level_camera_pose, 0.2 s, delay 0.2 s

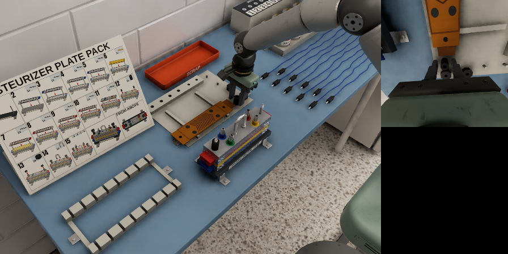R 191 837 913, 0 100 0, -70 0 72, 34. Base. Camera 1724, 3 73 68, 100 -4 0
R548709478500600500430500572034 B500500500

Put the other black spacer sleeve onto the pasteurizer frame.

R548709478500600500430500572000
